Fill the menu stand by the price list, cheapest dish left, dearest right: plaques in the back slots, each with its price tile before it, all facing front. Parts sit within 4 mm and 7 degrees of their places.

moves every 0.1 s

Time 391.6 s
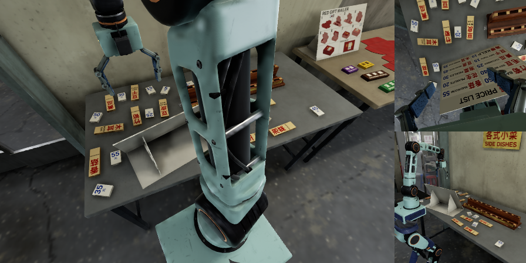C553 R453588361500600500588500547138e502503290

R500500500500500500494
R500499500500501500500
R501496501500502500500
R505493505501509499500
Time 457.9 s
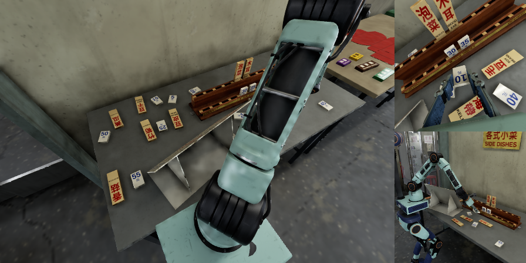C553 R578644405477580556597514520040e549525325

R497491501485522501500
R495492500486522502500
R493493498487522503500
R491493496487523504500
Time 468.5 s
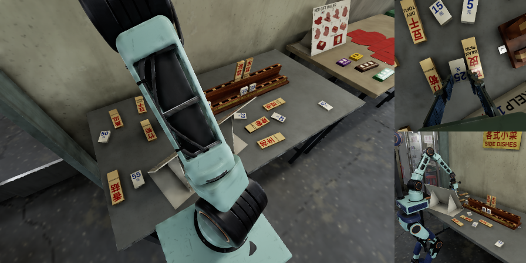C553 R469651383493599511594503533041e481519314

R559479514477516500500
R557479507473524501500
R551480502473531503500
R542481500474535505500e523526539
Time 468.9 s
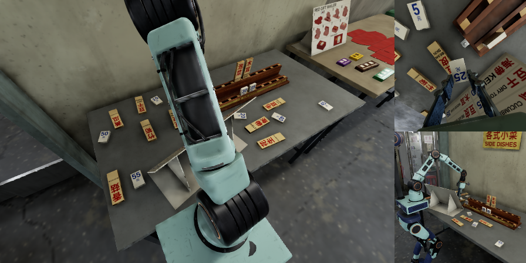C553 R493642387488597478599512496041e490526329

R535482501476536508500e529526537
R529483504478537511500
R527483506480538513500
R524483510482538515500
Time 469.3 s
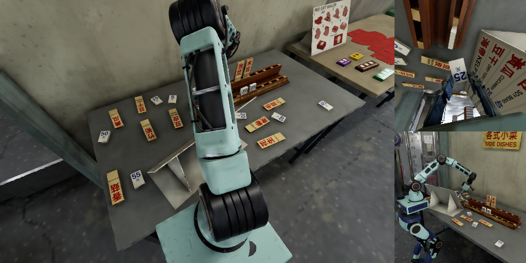C553 R505635388462585463584515448041e505535342

R523484514485539517500
R524486518489540518500
R526487522492541518500
R529489526494541517500e535502499
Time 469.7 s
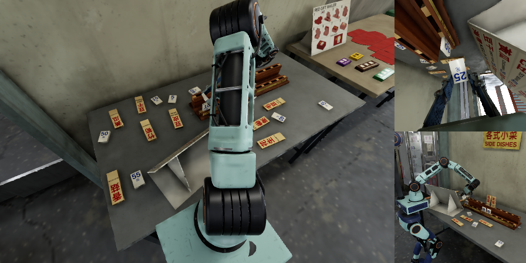C553 R517627396422561486529515405041e524539346

R532491529497541517500e530499496
R537496531499542514500e526495492
R541501532500543511500e520493490
R545508533500544508500e513492491
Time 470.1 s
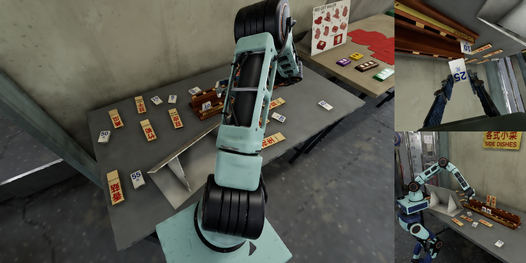C553 R533625409418543537465512407041e535538343

R548515532500544505500e506493494
R546523529499540503500e502499499
R539530524499534502500
R524528517499522501500
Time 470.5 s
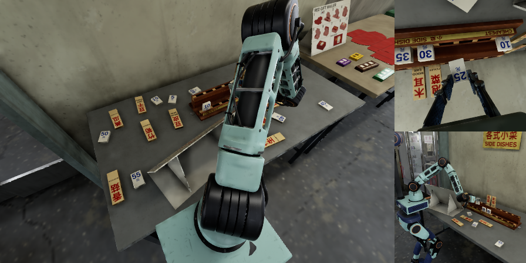C553 R552634421448539576419508441041e538539343

R510521510499512500500
R502513505
R499507502
R499503501
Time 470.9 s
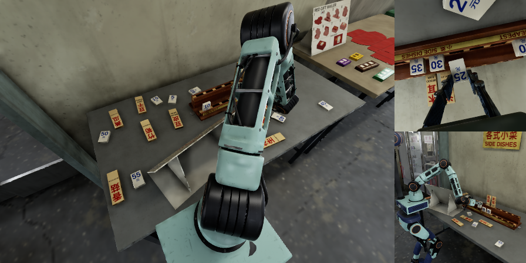C553 R555640423457539581414507450041e538541345

R499501500500500500500
R499500500
hold
hold
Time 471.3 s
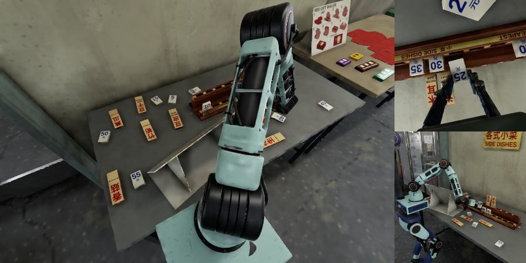C553 R555641424457539581414507450041e538541345

R499506500
R498512500
R499514500
R500511500
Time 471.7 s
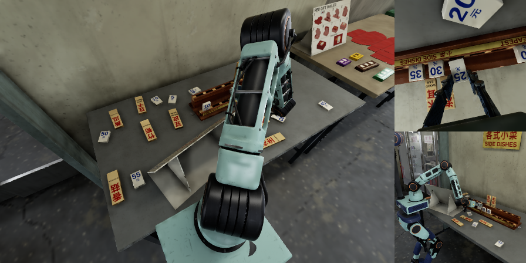C553 R554645424457539581414507450041e539544346

R497507501499500500500
R494505502500500501500
R497505500503501505500
R501506498507501510500
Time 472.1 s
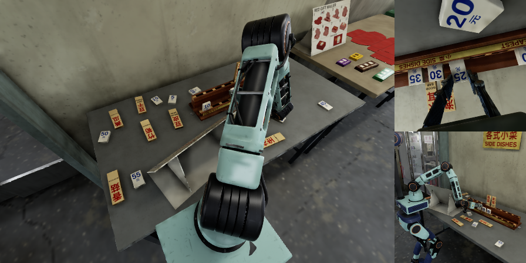C553 R554647424456535583413505452041e540547348

R503508497508500512500
R503508496509500510500
R502508497507500507500
R502507497505500504500e509519504
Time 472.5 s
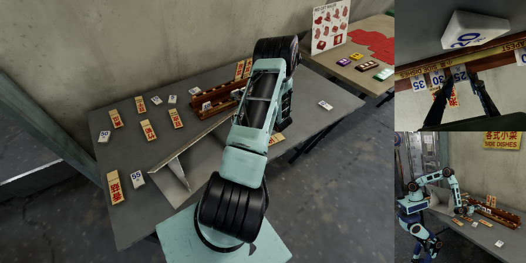C553 R555651422453520586412499452041e550557349

R501505498
R500504500
R499502500500500500500
hold
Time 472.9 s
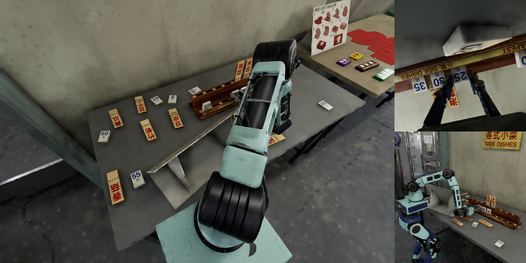C553 R556651422453518586412500452041e550560350

R500501500
hold
R500501500500500500510
R500501500500500500506
hold
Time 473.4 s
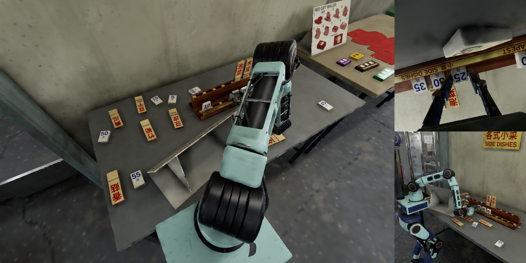C553 R556652422453518586412500452047e551560350

hold
hold
R502499497
R504499493
R508498486
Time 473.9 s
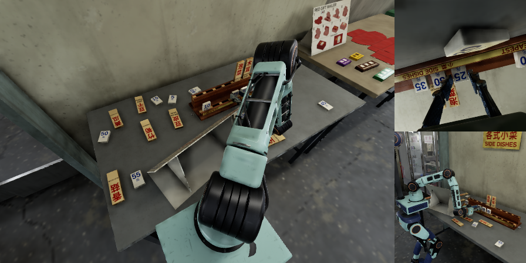C553 R556652420453518586412500452047e551560350

R511496480500499500500
R516490475500495499500
R518484472499489497512
R521480466497478492500
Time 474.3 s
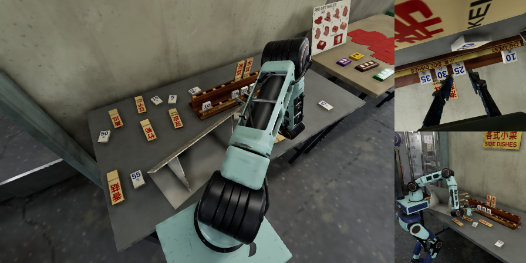C553 R562647410447519582416501446047e556557346

R521480459494468487500e516492488
R522485454491465481500e513488487
R521492453489465476500e505483489
R519499454490466472500
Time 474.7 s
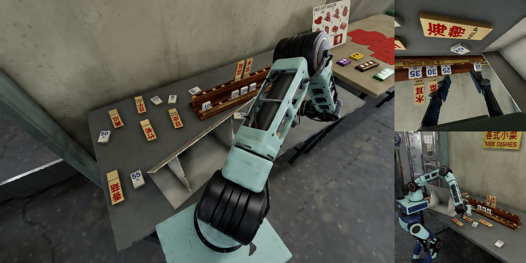C553 R571641391424545547452509413059e560552341

R519504455491468469500
R519508457493469467500
R519510460496471466500
R520514462498472464500
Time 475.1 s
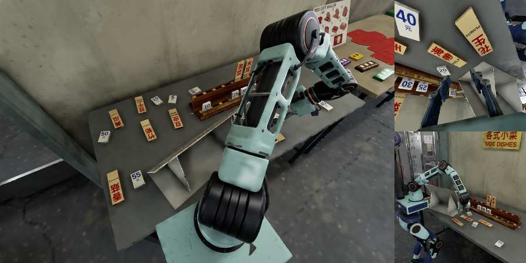C553 R578644375437577512494511401059e548543342

R519516466500474463500
R519520472502477464500e444475494
R517521479503481468500
R512519487502489477500
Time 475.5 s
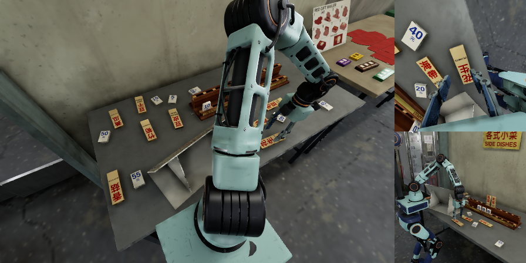C553 R586651361482598499534505406059e527532340

R507514494501495486500
R504509499
R501505501500500498500
hold
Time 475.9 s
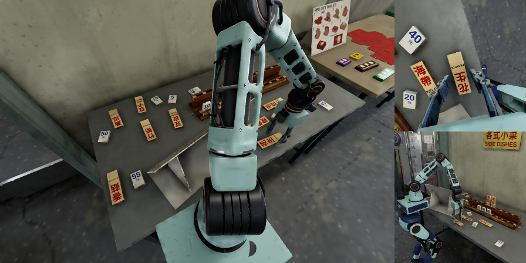C553 R589656359499600500541500409059e523531340

hold
hold
hold
hold
R497503499
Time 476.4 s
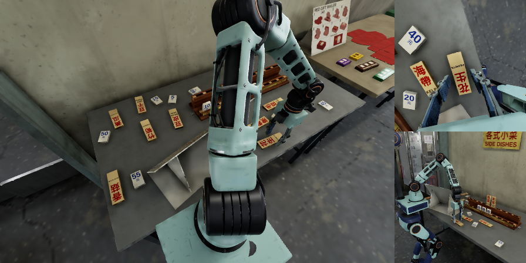C553 R589656359500600500541500409059e523531340

R495506498
R497508499500501499500
R499509500
R500509500500500500500
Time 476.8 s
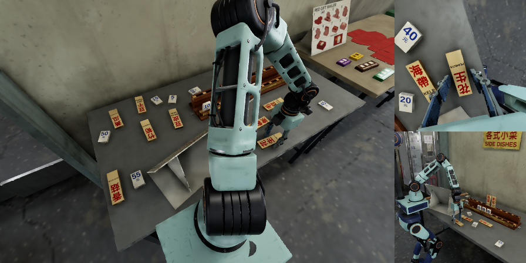C553 R588660358500600500540500408059e523532341

R501507500
hold
hold
hold
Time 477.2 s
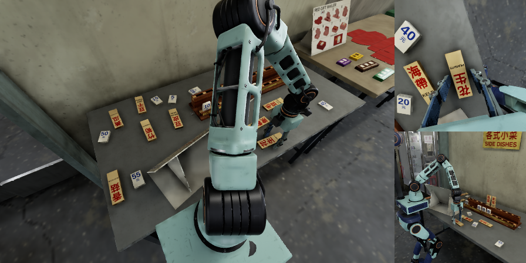C553 R588662358500600500540500408059e524533341

R500500500500500500471
hold
hold
hold
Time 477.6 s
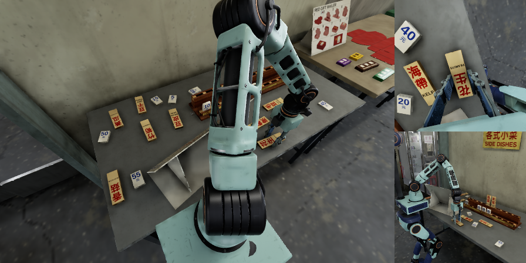C553 R588661358500600500540500408041e524533341

hold
hold
hold
hold
R500497500
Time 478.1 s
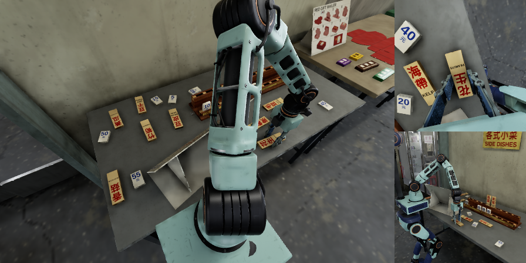C553 R588661358500600500540500408041e524533341

R499492500
R499485501500500501500
R498480503501501505500
R493477508502505518500
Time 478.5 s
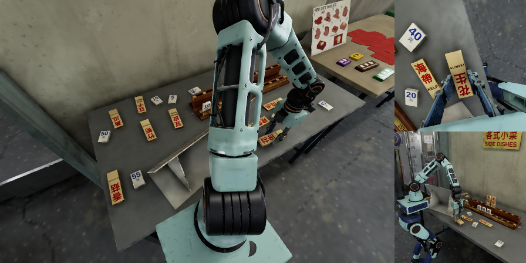C553 R587655359494600501538503408041e523530339

R487475515504508530500
R483473522506511538500e557515500
R479471527509513542500e561522500
R479470531512513543500e561526496
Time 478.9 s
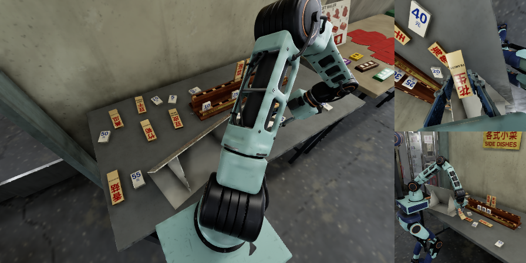C553 R579643369444581516513527405041e544536338

R479468535516513542500e557528493
R479466540519512541500e552527489
R479464544522512540500e553523480
R479462547525511537500e552521473
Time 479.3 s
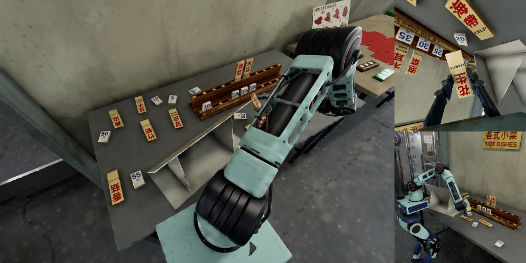C553 R570629387415530544475550417041e567546333

R478461550526512534500e547524473
R475462553525514531500e537526479
R474465554522516528500e520526494
R471472554514519525500
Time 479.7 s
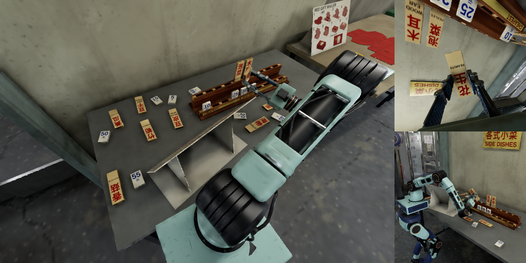C553 R559613410425476561437555445041e581557326

R467481553503521525500
R465494544489518523500
R464507533477512522500
R465522519472504520500
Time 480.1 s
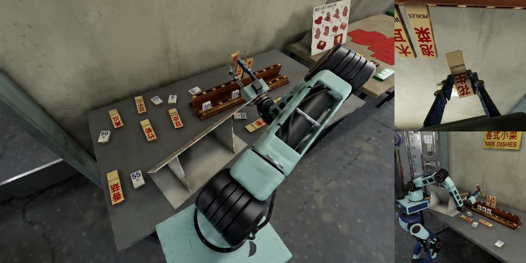C553 R544612427451469581413520455041e577556330

R467533508473499518500
R477533503481498513500
R486527501489498506500
R494517501495499502500
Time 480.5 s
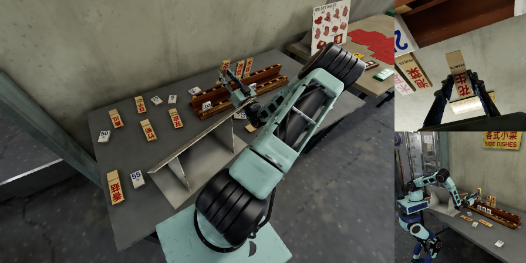C553 R535625428453482586413495451041e575556333

R498508501
R499503501
hold
hold
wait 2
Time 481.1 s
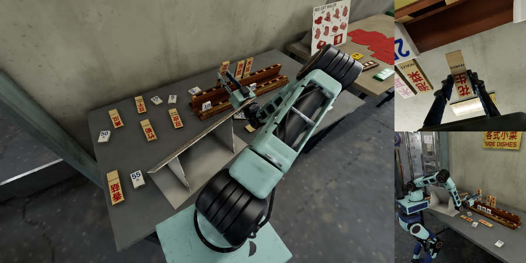C553 R535626429453482586413494451041e575558334

R500507499
R499514499500499500500
R499515500
R500511500
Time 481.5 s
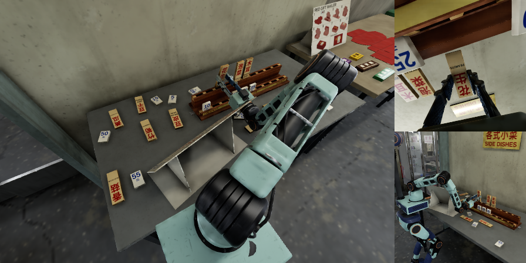C553 R535630428452482586413494450041e575562335

R504506498
R506503497499500500500
R504503499497500497500
R499504502494501494500
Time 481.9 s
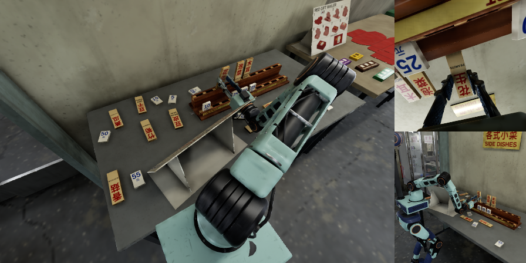C553 R536632428451483586414495450041e576562335

R497506503492501492500
R496509504492501492500
R496511503493500493500
R497506502495500496500
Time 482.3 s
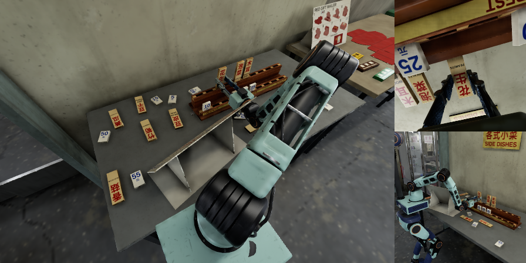C553 R534635430451496587413499451041e572556335

R498504501497500498500
R500504501
hold
R500501500
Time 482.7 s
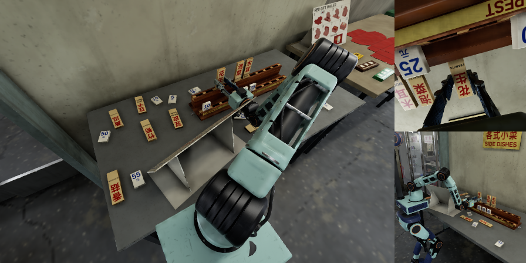C553 R534636430451499587413499451041e571555335

hold
hold
R500501500500500500510
R500501500500500500506
hold
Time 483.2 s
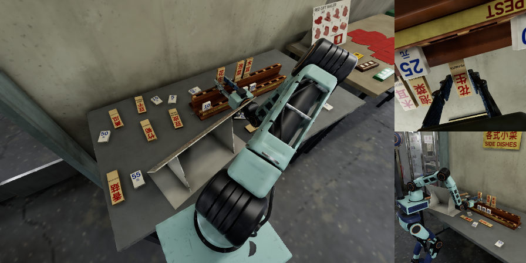C553 R534636430451499587413499451049e571555335

hold
R501500498
R503500496
R506500490
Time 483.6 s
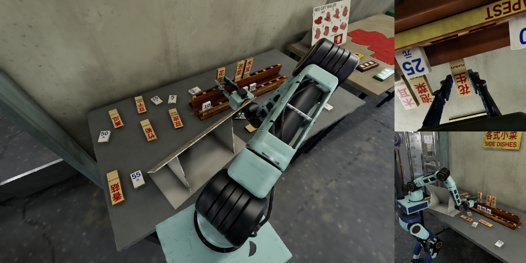C553 R535636429451499587413499451047e571555335

R509500484
R509498480499498499500
R507494480499495498500
R494488482497486494500
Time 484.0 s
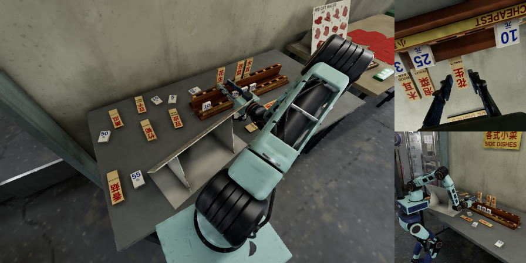C553 R537635420447502584415500447047e573552331

R476483483495474488500
R459482482495465483512
R448487480496462481500
R442493479497462480500
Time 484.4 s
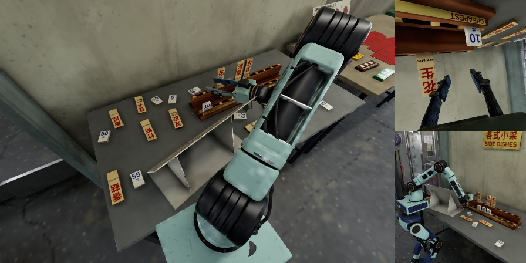C553 R522628413418520554447511416059e562540331

R438497478499462480500
R437500477501464481500
R436502477502466482500
R437504477503468483500
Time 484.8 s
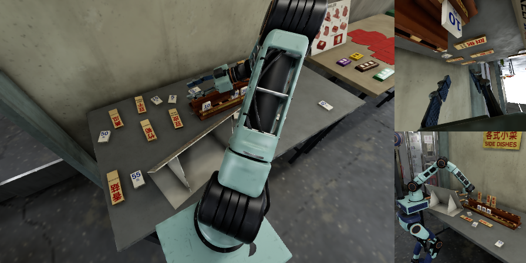C553 R496628404411545508501519402059e544534337

R437506478505469484500
R438509479506470485500
R441509480506472485500
R441510480507474486500
